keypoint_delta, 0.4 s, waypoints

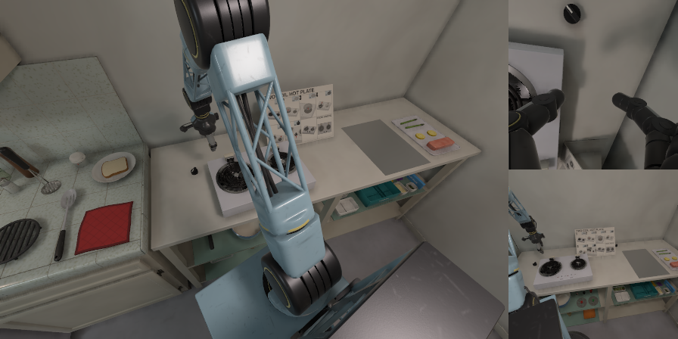R -219 666 756, -5 97 25, -46 -25 85, 66, tips 0 -52 176, 30 125 157, 0 37 178, -30 125 157. Camera 841, 0 76 65, 100 0 0

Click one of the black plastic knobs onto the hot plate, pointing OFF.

R405520526536487483582517465t500512500i500500500m500494499r500500500
